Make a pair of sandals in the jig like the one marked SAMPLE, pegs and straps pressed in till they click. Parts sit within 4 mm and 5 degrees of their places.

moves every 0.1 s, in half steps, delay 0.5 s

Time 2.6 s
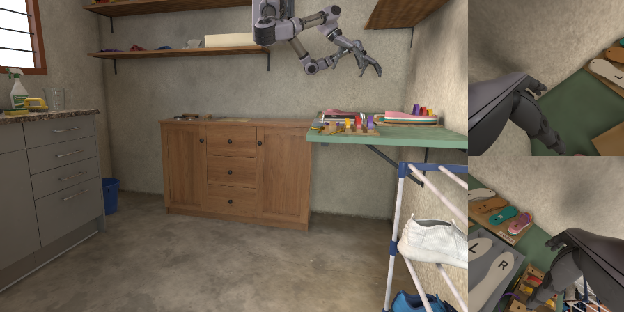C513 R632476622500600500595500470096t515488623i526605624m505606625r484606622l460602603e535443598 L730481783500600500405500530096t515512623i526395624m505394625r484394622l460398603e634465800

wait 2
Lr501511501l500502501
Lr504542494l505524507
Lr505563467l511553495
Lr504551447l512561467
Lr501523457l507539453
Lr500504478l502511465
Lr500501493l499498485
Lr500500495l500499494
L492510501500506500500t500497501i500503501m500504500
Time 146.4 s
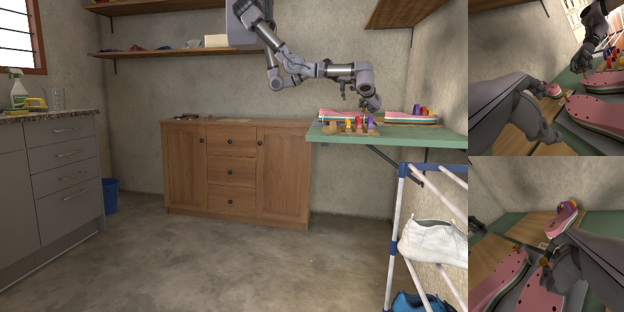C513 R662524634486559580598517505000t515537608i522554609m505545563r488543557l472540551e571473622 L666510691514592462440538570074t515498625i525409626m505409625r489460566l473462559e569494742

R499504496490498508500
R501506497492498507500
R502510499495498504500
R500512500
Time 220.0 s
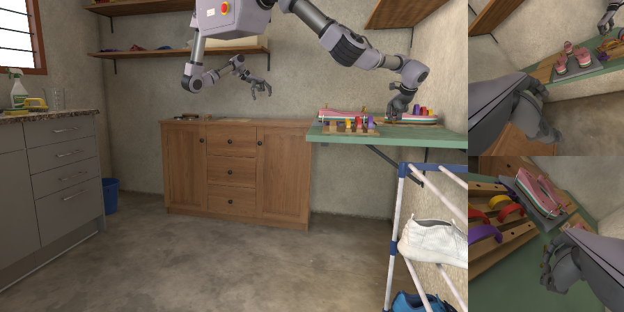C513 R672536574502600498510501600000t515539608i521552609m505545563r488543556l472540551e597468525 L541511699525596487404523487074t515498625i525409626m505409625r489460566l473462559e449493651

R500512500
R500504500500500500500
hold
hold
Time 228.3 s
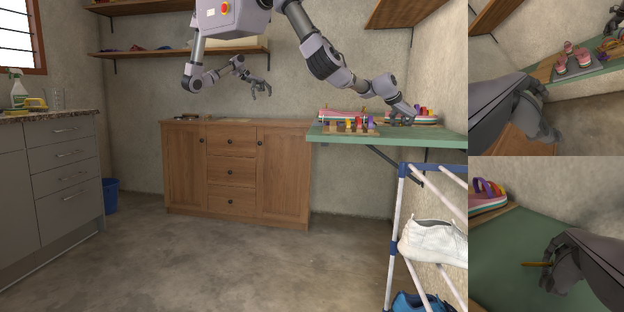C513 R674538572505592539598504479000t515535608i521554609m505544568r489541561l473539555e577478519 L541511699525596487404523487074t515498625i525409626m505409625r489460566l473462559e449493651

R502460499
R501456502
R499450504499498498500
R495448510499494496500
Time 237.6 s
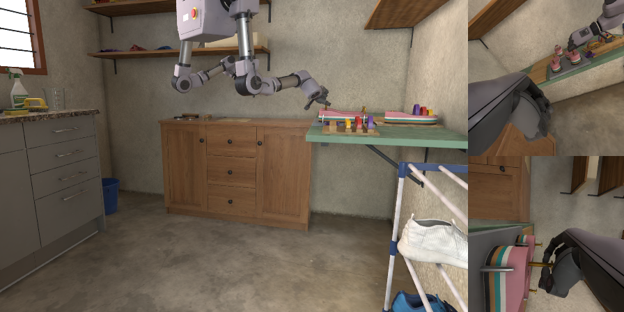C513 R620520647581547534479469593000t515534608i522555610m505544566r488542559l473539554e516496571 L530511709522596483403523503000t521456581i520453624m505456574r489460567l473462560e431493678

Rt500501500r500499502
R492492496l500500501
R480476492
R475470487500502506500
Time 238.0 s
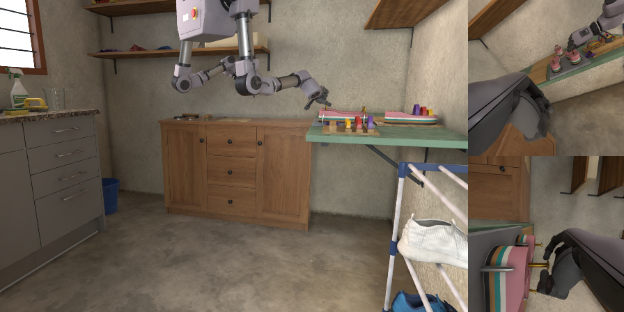C513 R620520647581547534479469593012t515527609i522563610m505544570r489541562l473538556e516496571 L530511709522596483403523503000t521456580i520454624m505456574r489460567l473462560e431493678

R478472480499508515500
R482478472499514522500
R488484470499516528500
R492490469499516530500
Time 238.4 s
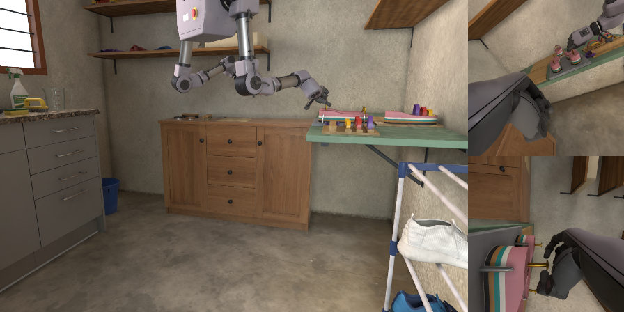C513 R619518646581548534479469593012t515527608i523565610m505544574r489540566l473537559e514496570 L530511709522596483403523503000t521456580i520454624m505456574r489460567l473462560e431493678

R494490468497518530500
R492490469498520532500
R492490471498520532500
R494490468497518530500
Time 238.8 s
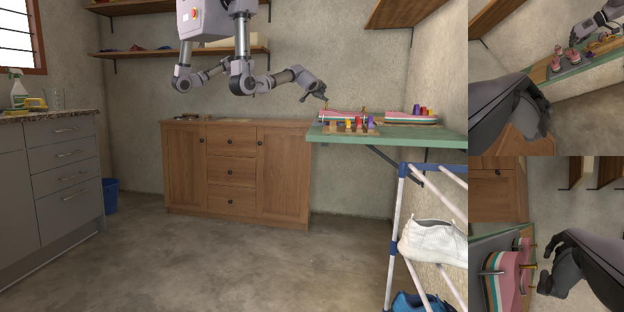C513 R614513641577558528490468594012t515527608i523565610m505544574r489540566l473538559e509496570 L530511709522596483403523503000t521456580i520454624m505456574r489460567l473462560e431493678

R496492468497518530500
R494492468498518532500
R494492468498518532500
R494492468497518530500
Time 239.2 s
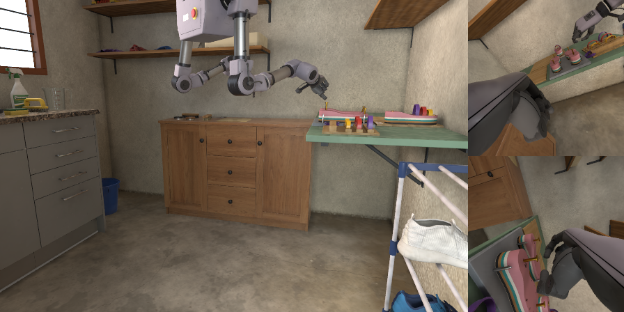C513 R612512635566573519508468595012t515527608i523565610m505544574r489540566l473538559e508496569 L530511709522596483403523503000t521456580i520454624m505456574r489460567l473462560e431493678

R494492468497518530500
R496492468498516532500
R496494468498516532500
R496494468497518530500
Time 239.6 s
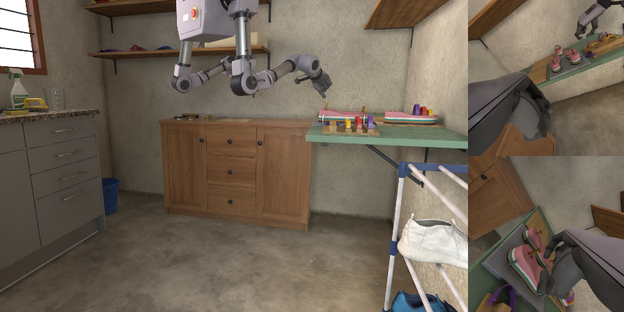C513 R610511628548587510528474592012t515527608i523565610m505544574r489540566l473538559e512496567 L530511709522596483403523503000t521456580i520454624m505456574r489460567l473462560e431493678

R494494468499518530500
R495494472499516528500
R497496478499512522500
R498498488500506513500
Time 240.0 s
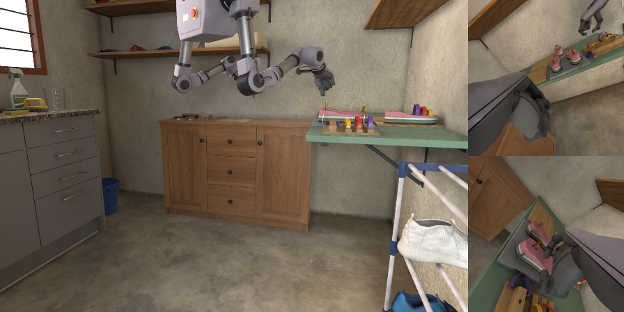C513 R608509619524597503547486587012t515527608i523565610m505544574r489540566l473538559e521494559 L530511710522596483403523503000t521456580i520454624m505456574r489460567l473462560e431493678

R498500494499502504500
hold
hold
hold
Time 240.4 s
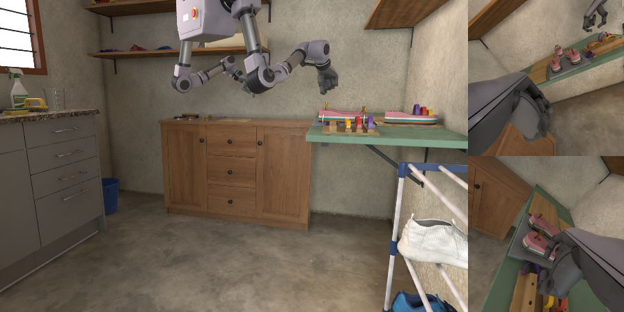C513 R606508613506600500558496581012t515527608i523565610m505544574r489540566l473538559e527492553 L530511709522596483403523503000t521456580i520454624m505456574r489460567l473462560e431493678

B501500495
B502500485
B504500474
B506500464
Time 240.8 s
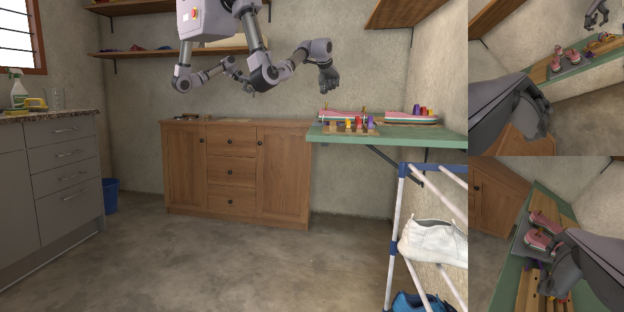C513 R605508612500600500561500579012t515527608i523565610m505544574r489540566l473538559e530491550 L530511709522596483403523503000t521456580i520454624m505456574r489460567l473462560e431493678

B507501454
B508501446
R500500500 B510501440
B511500432
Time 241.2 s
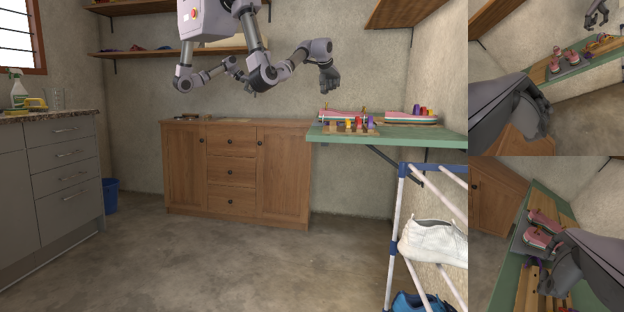C513 R606508606500600500564500577012t515527608i523565610m505544574r489540566l473538559e528491548 L535511707522596482403523507000t521456580i520454624m505456574r489460567l473462560e434493680

B511500427
B512501425
B512501422
B512501421
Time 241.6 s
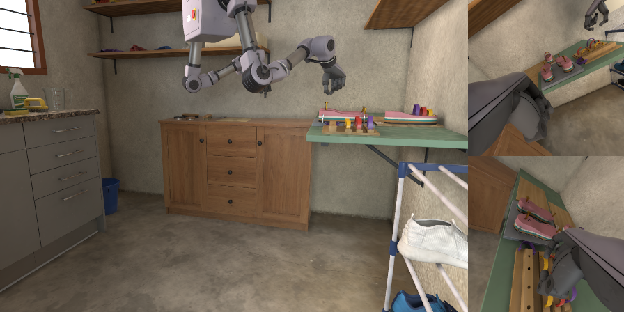C513 R605508588500600500575500566012t515527608i523565610m505544574r489540566l473538559e519491542 L551511698518596479405523522000t521456580i520454624m505456574r489460567l473462560e448493687

B512500423
B512500427
B511501430
B510501435
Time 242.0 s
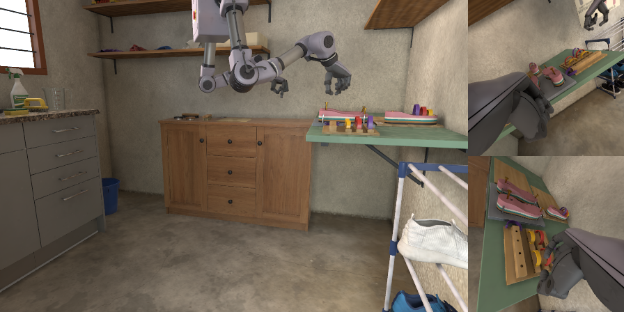C513 R601508564500600500587500549012t515527608i523565610m505544574r489540566l473538559e509491537 L570511683514596476412523541000t521456580i520454624m505456574r489460567l473462560e464493692

B509500442
B508500450
B506501458
B505501466
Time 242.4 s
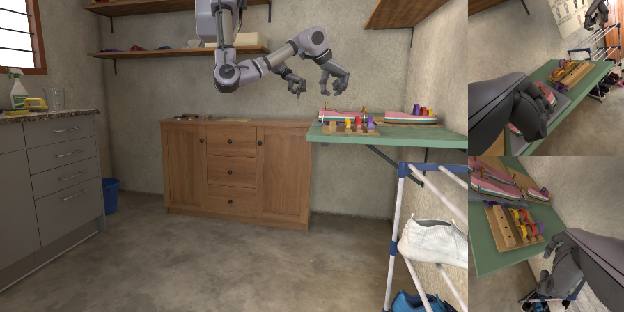C513 R590508538500600500596500528012t515527608i523565610m505544574r489540566l473538559e495491534 L588511661508596473424523560000t521456580i520454624m505456574r489460567l473462560e487493695

B503500477
B502500489
hold
hold
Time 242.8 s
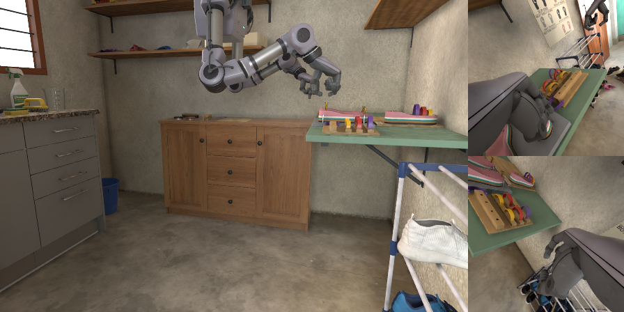C513 R577508520500600500600500509012t515527608i523565610m505544574r489540566l473538559e481491533 L598511642503596472436523573000t521456580i520454624m505456574r489460567l473462560e507493693

hold
hold
hold
hold
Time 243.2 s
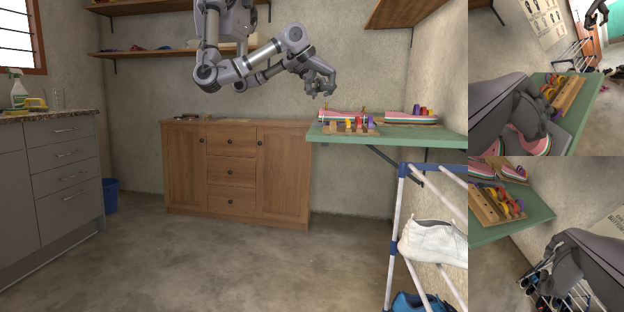C513 R574508516500600500600500505012t515527608i523565610m505544574r489540566l473538559e478491534 L600511637502596472439523576000t521456580i520454624m505456574r489460567l473462560e512493692

L521500512499496496500
L544500525499492490500
L563500538499490484500
L573502541498488482500
L559508533497490486500
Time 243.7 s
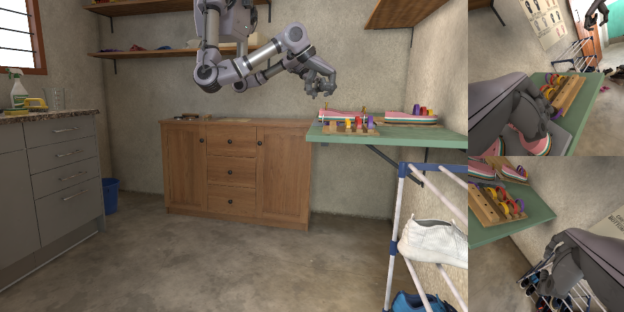C513 R574508516500600500600500505012t515527608i523565610m505544574r489540566l473538559e478491534 L600511637502596472439523576000t521456580i520454624m505456574r489460567l473462560e512493692

L539516523497492491500
L518512511
hold
L502500499
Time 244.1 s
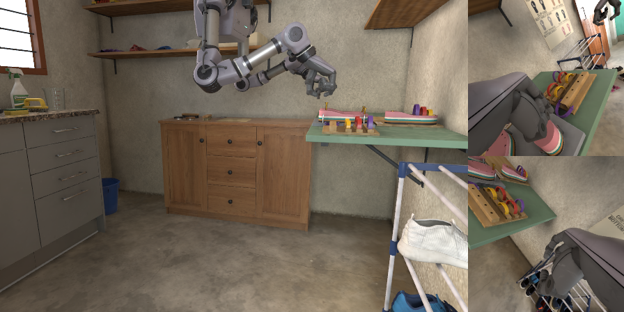C513 R574508516500600500600500505012t515527608i523565610m505544574r489540566l473538559e478491534 L611511643511595471437529572000t521456580i520454624m505456574r489460567l473462560e518490702

hold
hold
L503506497
L505510496
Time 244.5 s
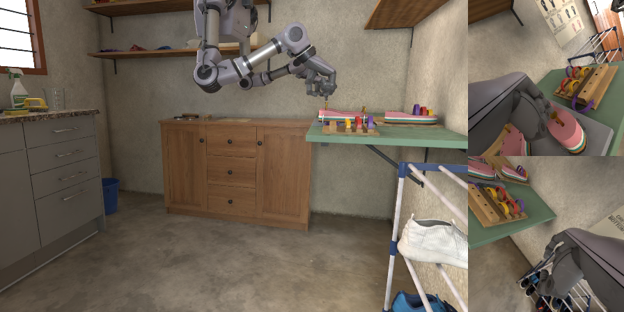C513 R574508516500600500600500505012t515527608i523565610m505544574r489540566l473538559e478491534 L618514647518594470436534569000t521456580i520454624m505456574r489460567l473462560e519489704

L505508496
L502502499
hold
hold
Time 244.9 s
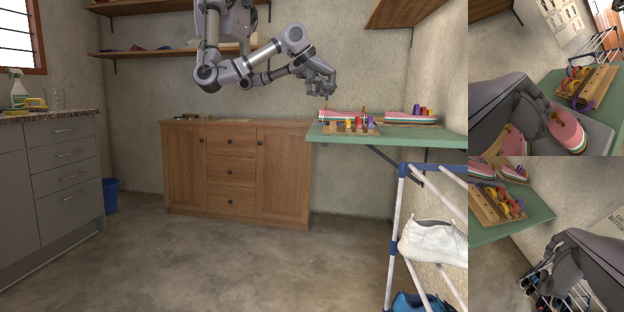C513 R574508516500600500600500505012t515527608i523565610m505544574r489540566l473538559e478491534 L619514647518594471436534569000t521456580i520454624m505456574r489460567l473462560e520489704

hold
L500506500
L500512500502500499500
L497514503
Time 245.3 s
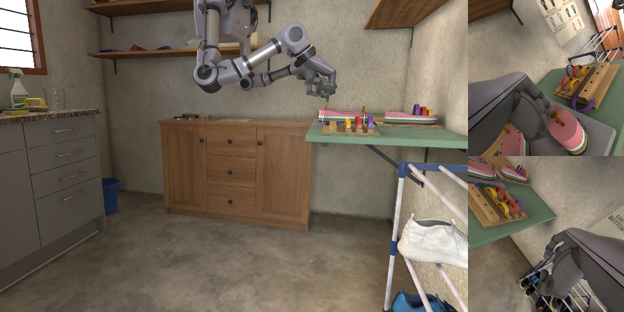C513 R574508516500600500600500505012t515527608i523565610m505544574r489540566l473538559e478491534 L619515646518594471436534569000t521456580i520454624m505456574r489460567l473462560e520490702

L493516504
L491518503i500499501
L490520501
L495516497
L497518497i500501500
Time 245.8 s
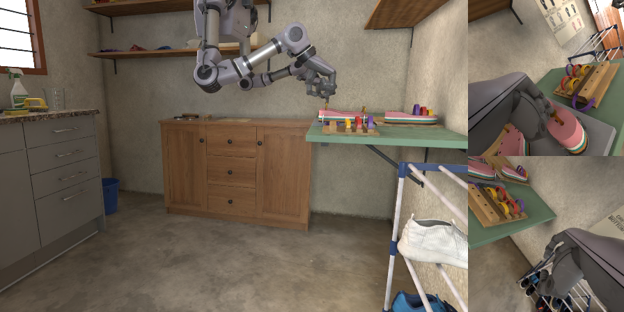C513 R574508516500600500600500505012t515527608i523565610m505544574r489540566l473538559e478491534 L620516646519594471436534569000t521456580i520454624m505456574r489460567l473462560e520490702

L500520500501500502500i499506498
L499522504
L499524509i500503499
L496526512i500504499
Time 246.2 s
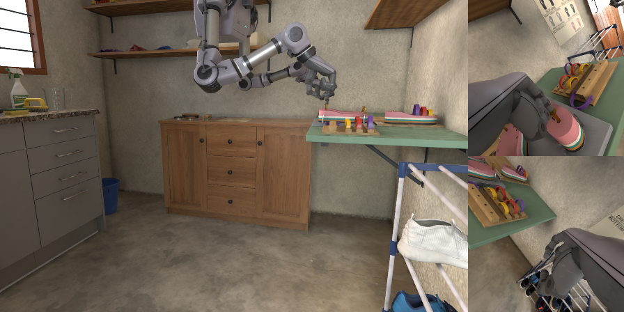C513 R574508516500600500600500505012t515527608i523565610m505544574r489540566l473538559e478491534 L618518646519594471436534569000t521456580i521449626m505456574r489460567l473462560e518490702

L491526511
L488526508i499506498
L488524502
L489524497
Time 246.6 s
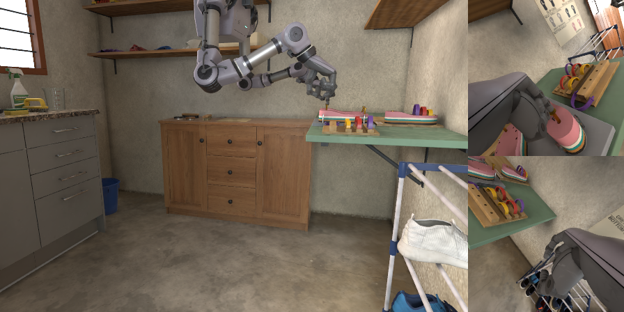C513 R574508516500600500600500505012t515527608i523565610m505544574r489540566l473538559e478491534 L619519646520593470436536568000t521456580i521451625m505456574r489460567l473462560e518490701

L492524496i499509497
L495526497i499510497
L498528501i499510496
L497528505
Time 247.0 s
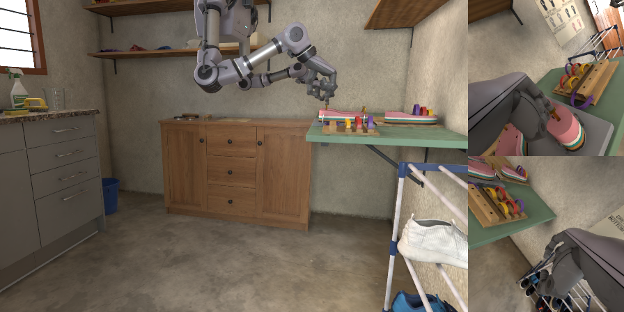C513 R574508516500600500600500505012t515527608i523565610m505544574r489540566l473538559e478491534 L619519647520593470436536568000t521456580i521448626m505456574r489460567l473462560e517490702

Li499508497
Li499508497
hold
L494528506
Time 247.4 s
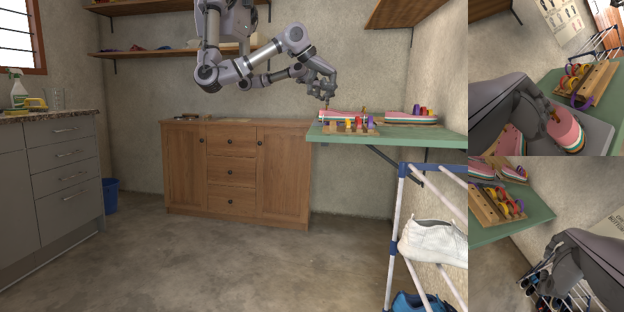C513 R574508516500600500600500505012t515527608i523565610m505544574r489540566l473538559e478491534 L619519646520593469436536568000t521456580i520452625m505456574r489460567l473462560e518491701

hold
hold
L497516503
L496520508
